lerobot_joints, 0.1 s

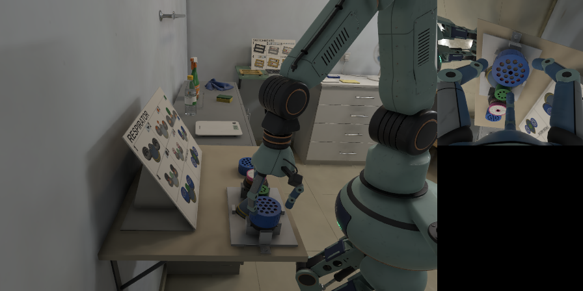R joints -34 8 124 -7 40 41, 300 213 109, 1 1 -100, 100 -2 0, 86, tips 0 -51 146, 44 25 146, -44 26 147. Torso joints 264. Base. Camera 322 717 499, 18 -87 -46, -98 -21 3
{"j1.pos": -34.4, "j2.pos": 8.4, "j3.pos": 124.2, "j4.pos": -7.0, "j5.pos": 40.1, "j6.pos": 40.9, "grip.pos": 60, "thumb_x.pos": 0.0, "thumb_y.pos": -50.6, "thumb_z.pos": 146.3, "index_x.pos": 44.1, "index_y.pos": 24.9, "index_z.pos": 146.5, "middle_x.pos": -44.3, "middle_y.pos": 25.9, "middle_z.pos": 146.6, "t1.pos": 264.4, "forward.pos": 0.0, "left.pos": 0.0, "turn_left.pos": 0.0}

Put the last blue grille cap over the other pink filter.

{"j1.pos": -34.5, "j2.pos": 8.2, "j3.pos": 124.3, "j4.pos": -7.1, "j5.pos": 39.9, "j6.pos": 14.0, "grip.pos": 60, "thumb_x.pos": 0.0, "thumb_y.pos": -50.8, "thumb_z.pos": 146.3, "index_x.pos": 44.3, "index_y.pos": 24.9, "index_z.pos": 146.0, "middle_x.pos": -44.1, "middle_y.pos": 25.9, "middle_z.pos": 146.1, "t1.pos": 264.4, "forward.pos": 0.0, "left.pos": 0.0, "turn_left.pos": 0.0}
